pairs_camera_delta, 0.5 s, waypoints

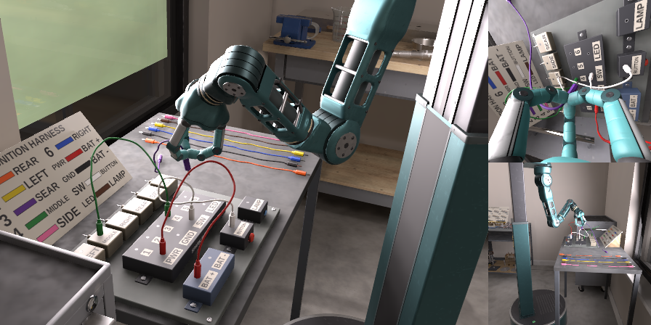R -112 -12 942, -34 77 54, 38 64 -67, 0, tips 0 -10 137, 4 2 136, -9 5 137. Base. Camera 1397, 6 -89 -46

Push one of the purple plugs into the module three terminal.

position x=-49 y=+81 z=-22 rotation rx=-4.8 ry=-0.9 rz=+5.0 grip=-1 thumb thumb_x=+0 thumb_y=+12 thumb_z=-9 index index_x=-15 index_y=-8 index_z=-13 middle middle_x=+16 middle_y=-9 middle_z=-14 | base forward=+0 left=+0 turn_left=+0.0
